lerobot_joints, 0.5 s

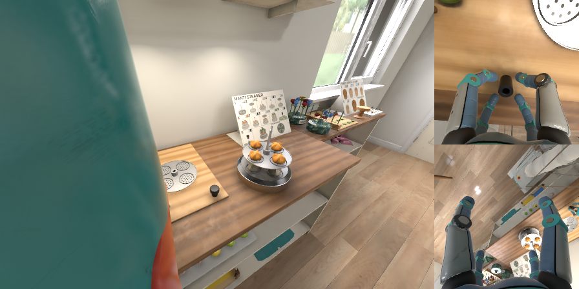R joints 92 33 -49 93 98 -115 -8, 412 -73 550, 0 0 -100, 0 100 0, 126, tips 0 -73 123, 72 0 123, 0 72 123, -72 0 123. L joints -42 43 -11 118 -151 65 66, 85 421 40, 0 0 -100, 65 76 0, 44, tips 0 28 123, 29 0 123, 0 -29 124, -29 0 124. Torso joints 655. Base. Head 60 32. Camera 120 78 471, 42 74 -53, 87 -50 0
{"right_j1.pos": 92.0, "right_j2.pos": 32.6, "right_j3.pos": -48.5, "right_j4.pos": 92.7, "right_j5.pos": 98.4, "right_j6.pos": -114.8, "right_j7.pos": -8.2, "right_grip.pos": 100, "right_thumb_x.pos": 0.0, "right_thumb_y.pos": -72.6, "right_thumb_z.pos": 123.2, "right_index_x.pos": 72.4, "right_index_y.pos": 0.0, "right_index_z.pos": 123.3, "right_middle_x.pos": 0.0, "right_middle_y.pos": 72.4, "right_middle_z.pos": 123.3, "right_ring_x.pos": -72.4, "right_ring_y.pos": 0.0, "right_ring_z.pos": 123.3, "left_j1.pos": -41.6, "left_j2.pos": 43.5, "left_j3.pos": -11.4, "left_j4.pos": 117.5, "left_j5.pos": -150.7, "left_j6.pos": 65.4, "left_j7.pos": 65.7, "left_grip.pos": 35, "left_thumb_x.pos": 0.0, "left_thumb_y.pos": 28.4, "left_thumb_z.pos": 123.2, "left_index_x.pos": 29.1, "left_index_y.pos": 0.0, "left_index_z.pos": 123.2, "left_middle_x.pos": 0.0, "left_middle_y.pos": -29.0, "left_middle_z.pos": 123.7, "left_ring_x.pos": -29.5, "left_ring_y.pos": 0.0, "left_ring_z.pos": 123.5, "t1.pos": 654.7, "forward.pos": 0.0, "left.pos": 0.0, "turn_left.pos": 0.0, "pan.pos": 60.0, "tilt.pos": 31.9}

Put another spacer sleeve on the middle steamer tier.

{"right_j1.pos": 92.0, "right_j2.pos": 32.6, "right_j3.pos": -48.5, "right_j4.pos": 92.7, "right_j5.pos": 98.4, "right_j6.pos": -114.8, "right_j7.pos": -8.2, "right_grip.pos": 100, "right_thumb_x.pos": 0.0, "right_thumb_y.pos": -72.5, "right_thumb_z.pos": 123.2, "right_index_x.pos": 72.3, "right_index_y.pos": 0.0, "right_index_z.pos": 123.3, "right_middle_x.pos": 0.0, "right_middle_y.pos": 72.3, "right_middle_z.pos": 123.3, "right_ring_x.pos": -72.3, "right_ring_y.pos": 0.0, "right_ring_z.pos": 123.3, "left_j1.pos": -41.1, "left_j2.pos": 43.0, "left_j3.pos": -11.9, "left_j4.pos": 116.2, "left_j5.pos": -151.0, "left_j6.pos": 64.8, "left_j7.pos": 65.3, "left_grip.pos": 30, "left_thumb_x.pos": 0.0, "left_thumb_y.pos": 24.3, "left_thumb_z.pos": 123.1, "left_index_x.pos": 24.4, "left_index_y.pos": 0.0, "left_index_z.pos": 123.2, "left_middle_x.pos": 0.0, "left_middle_y.pos": -24.0, "left_middle_z.pos": 123.4, "left_ring_x.pos": -24.5, "left_ring_y.pos": 0.0, "left_ring_z.pos": 123.3, "t1.pos": 654.7, "forward.pos": 0.0, "left.pos": 0.1, "turn_left.pos": 0.0, "pan.pos": 59.9, "tilt.pos": 31.9}
